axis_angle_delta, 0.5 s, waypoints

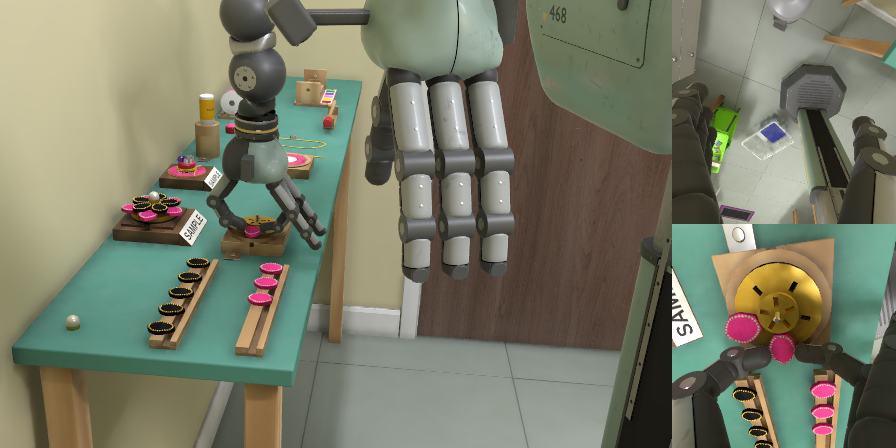R 420 -326 34, 2 -3 -100, -93 36 -3, 19, tips 0 -20 129, 23 95 136, 0 17 130, -23 95 136. L 405 269 311, 0 0 -100, 0 -100 0, 126, tips 0 76 145, 23 -74 147, 0 -74 147, -23 -74 147. Base. Camera 570 704 488, -24 -89 -39, -97 24 4

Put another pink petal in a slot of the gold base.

right position: 0.0 0.0 0.0; gripper: 1.9; thumb: 0.0 -0.1 0.0; index: 0.0 0.1 0.0; middle: 0.0 0.1 0.0; ring: 0.0 0.1 0.0
left position: -0.1 0.0 0.0
base: 0.0 0.0 0.0
